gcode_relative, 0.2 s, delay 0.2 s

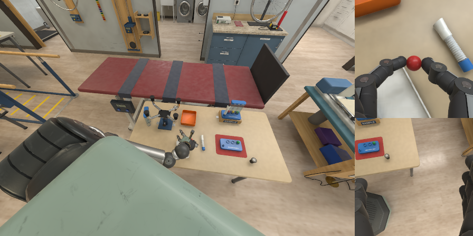R 365 -495 1317, 66 15 -73, 30 -95 7, 126, tips 0 -75 145, 23 74 147, 0 74 147, -23 74 147. L 469 151 850, 68 6 -73, 1 -100 -8, 19, tips 0 19 145, 23 -94 136, 0 -17 146, -23 -94 136. Base. Head 32 53. Camera 115 39 1592, 50 32 -80, 53 -85 0

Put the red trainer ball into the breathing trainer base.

T2 G91 G1 X31.0 Y-45.4 Z4.8 A-0.3 B0.2 C-5.6 S3.8
